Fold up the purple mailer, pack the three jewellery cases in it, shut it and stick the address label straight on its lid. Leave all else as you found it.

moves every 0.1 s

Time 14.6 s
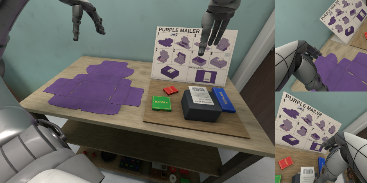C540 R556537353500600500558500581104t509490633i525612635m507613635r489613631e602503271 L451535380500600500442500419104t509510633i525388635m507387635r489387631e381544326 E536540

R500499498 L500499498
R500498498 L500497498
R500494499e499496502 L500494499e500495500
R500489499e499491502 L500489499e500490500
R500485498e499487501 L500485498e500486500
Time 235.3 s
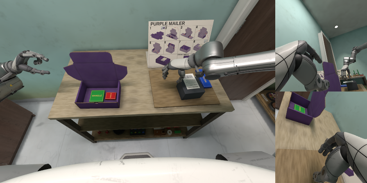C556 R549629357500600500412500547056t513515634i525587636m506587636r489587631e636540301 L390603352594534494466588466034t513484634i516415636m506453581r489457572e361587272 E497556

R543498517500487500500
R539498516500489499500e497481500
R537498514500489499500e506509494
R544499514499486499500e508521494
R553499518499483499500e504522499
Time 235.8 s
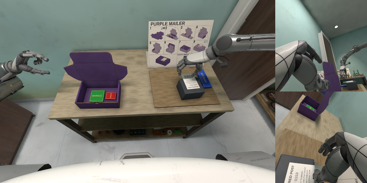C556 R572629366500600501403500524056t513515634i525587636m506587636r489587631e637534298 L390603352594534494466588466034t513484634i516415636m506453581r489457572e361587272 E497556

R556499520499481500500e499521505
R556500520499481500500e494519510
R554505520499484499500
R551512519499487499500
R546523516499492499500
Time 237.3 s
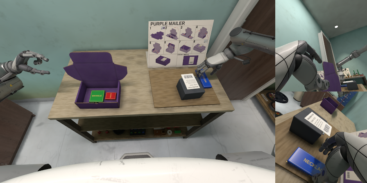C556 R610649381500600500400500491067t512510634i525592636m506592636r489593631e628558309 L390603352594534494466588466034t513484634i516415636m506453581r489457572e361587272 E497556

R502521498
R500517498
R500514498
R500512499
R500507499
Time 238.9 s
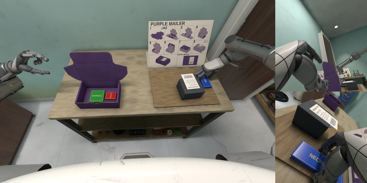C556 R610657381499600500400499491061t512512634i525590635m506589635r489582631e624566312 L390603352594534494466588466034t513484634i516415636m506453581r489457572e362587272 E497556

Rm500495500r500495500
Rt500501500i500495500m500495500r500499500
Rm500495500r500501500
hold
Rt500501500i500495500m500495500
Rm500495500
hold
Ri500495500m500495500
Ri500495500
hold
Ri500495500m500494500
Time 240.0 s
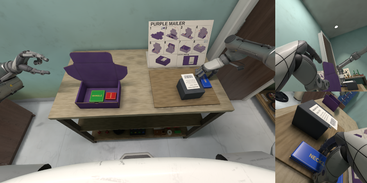C556 R610657381499600500400499491058t512511634i525585636m507585636r489582631e624566312 L390603352594534494466588466034t513484634i516415636m506453581r489457572e362587272 E497556

Ri500494500
hold
Ri500494500
Ri500493499m500494499
hold
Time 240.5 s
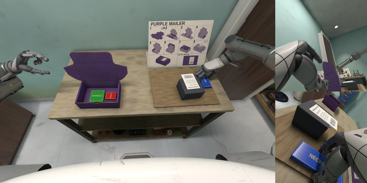C556 R610657381499600500400499491054t512512634i525582636m507581636r489582631e625566312 L390603352594534494466588466034t513484634i516415636m506453581r489457572e362587272 E497556

Rt500502500i500497499m500499499
Rt501513499i499491498m500497499r500498500
Rt502527496i499484497m500493498r500497499
Rt503538491i498477494m500489497r500495499
Rt503537491i498478495r500495499
Rt503537491i498477494m499487497
R502502498t503536491
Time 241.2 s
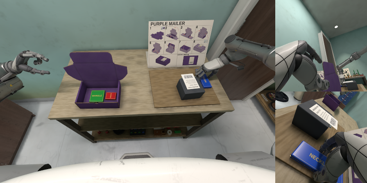C556 R610657381499600500400499491049t513515634i525580635m506581635r489581631e624566312 L390603352594534494466588466034t513484634i516415636m506453581r489457572e362587272 E497556

Rt503536491
Rt503536491
Rt503536491
Rt503536491
Rt502536491
R502496498t502536491
R502483498t502536491e504487499
R501469499t502537491r500495499e507478498
R500463499t502537491i498478495m500488497
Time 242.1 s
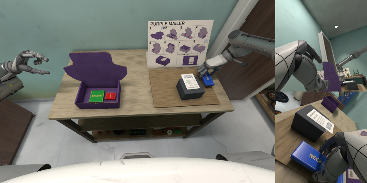C556 R611649380500600500400500492049t513515634i525580635m506580635r489580631e627560310 L390603352594534494466588466034t513484634i516415636m506453581r489457572e361587272 E497556

R499463498t502537491
R499464498t502537491
R498466498t502537491
R494469497500501501500t502537491e504481497
R485475494500505501500t502537491
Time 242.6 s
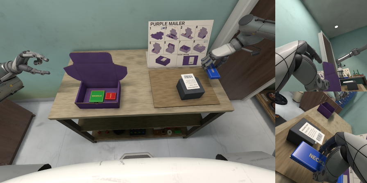C556 R608631380500600501400500493049t513515634i525580636m507580635r489580631e632549305 L390603352594534494466588466034t513484634i516415636m506453581r489457572e361587272 E497556

R469485487500510500500t502537491
R455493481500513500500t502537491
R447497478500515500500t502537491
R444499478500517501500t502537491e505484491
R443500478500517501500t501537491e500482497
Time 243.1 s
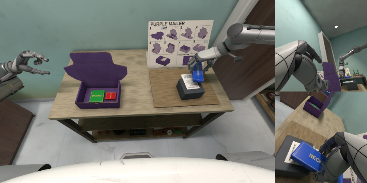C556 R582629370501600500402501521049t513515634i525580636m507580635r489580631e638538297 L390603352594534494466588466034t513484634i516415636m506453581r489457572e361587272 E497556

R446500479501516501500t501537491e496484503
R452500481501515501500t501537491
R457500483501513501500t501537491
R459500483501512501500t501537491
R459500482500511501500t501537491e501519504
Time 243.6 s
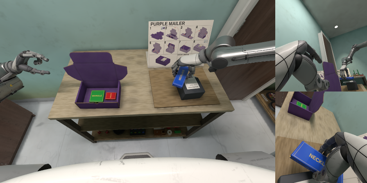C556 R557629360501600499411502546049t513515634i525580636m507580635r489580631e636531299 L390603352594534494466588466034t513484634i516415636m506453581r489457572e362587272 E497556

R460501483500510502500t501537491e504535502
R458502483501512501500t501537491
R450502480501515501500t501537491
R444500479502517501500t501537491
R443500479501517501500t501537491
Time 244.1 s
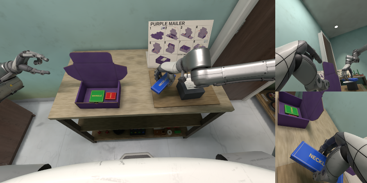C556 R531629350500600499427501568049t513515634i525580636m507580635r489580631e633553305 L390603352594534494466588466034t513484634i516415636m506453581r489457572e361587272 E497556

R444501479501517501500t501537491e461543533
R444501479501517500500t501537491
R444500482501516500500t501537491
R445501486501515500500t500537491
R446502491500514500500t500537491e433527529
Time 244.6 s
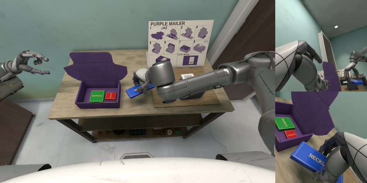C556 R500630340499600500451500587049t513515634i525580636m507580635r489580631e606575322 L390603352594534494466588466034t513484634i516415636m506453581r489457572e362587272 E497556

R447502496500513499500t500537491e432520525
R448502500501513499500t500537491e432518519
R449501503501512500500t500537491e435505517
R450501504500512500500t500537491e437500513
R450501505501512500500t500537491e437504506
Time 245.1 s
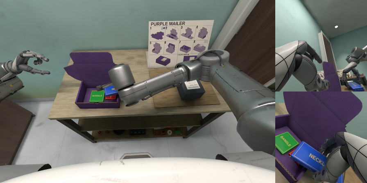C556 R472631342500600499474501596049t513515634i525580636m507580635r489580631e571582332 L390603352594534494466588466034t513484634i516415636m506453581r489457572e362587272 E497556

R450501505501512500500t500537491e438507500
R450501505501512500500t500537491e438505496
R450501505501512500500t500537491e439503492
R450501505501512501500t500537491e440501488
R464501503500508501500t500537491e457499490
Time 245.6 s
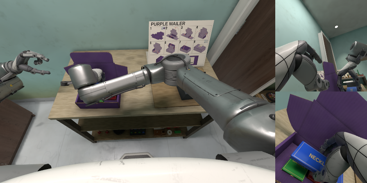C556 R444633344500600499496501600049t513515634i525580636m507580635r489580631e537584329 L391603352594534494466588466034t513484634i516415636m506453581r489457572e362587272 E497556

R485500501501503501500t500537491
Rt500537491
Rt499537491
R502499499500500500500t499537491
Rt499537491
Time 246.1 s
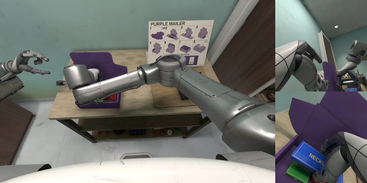C556 R442633345500600500498500600049t513515634i525580636m507580635r489580631e532584328 L391603352594534494466588466034t513484634i516415636m506453581r489457572e362587272 E497556

R500502499t499537491 L502499500499499500500
R501513500t499537491 L510498505494498501500
R501525500t499537491 L517496511490496502500
R501530499t499537491 L520496513488495502500
R501529498t499537491 L520496513488495502500
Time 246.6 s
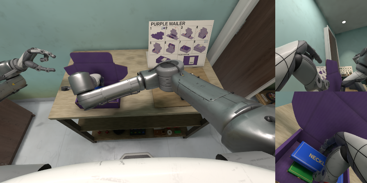C556 R442644345500600500498500600049t513515634i525580636m507580635r489580631e532588325 L397602357593535494467580451034t513484634i516415636m506453581r489457572e361585270 E497556

R501526498t499537491e498510494 L519497511490495502500
R501523499t499537491e498507496 L519498509492495502500
R501517499t499537491 L519498506494497501500
R502512499t499537491 L519498503497498501500
R501510499t499537491 L520498501
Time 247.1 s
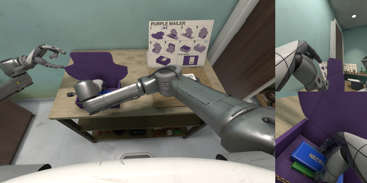C556 R442655345500600500498500600049t513515634i525580636m507580635r489580631e532593323 L407602362593536495468573440034t513484634i516415636m506453581r489457572e359584269 E497556

R501509499t499537491 L519499499
Rt499537490i499479495 L518499499
R501507499t498537490 L518499500
Rt503537491i498478494 L518499501
Rt503538491 L518499500
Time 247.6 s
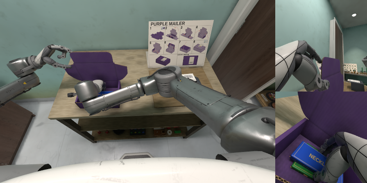C556 R442655346500600501498499600049t513514634i525579635m507580635r489580631e532594323 L417602362593537495468573440034t513484634i516415636m506453581r489457572e360585269 E497556

Rt503538491 L519499499
Rt503538491m500489497 L517500499
Rt503538491 L510500500
Rt503538491
Rt503538491
Rt503538491
Rt503538491
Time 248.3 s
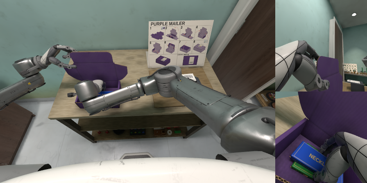C556 R442655346500600500498499600049t513514634i525579635m507579635r489580631e532594323 L422602363593536495468573440034t513484634i516415636m506453581r489457572e360587269 E497556

Rt503538491
Rt503538491 L501499500
Rt503538491 L501499501
Rt503538491 L501500501
Rt503538491
Rt503538491
Rt503538491
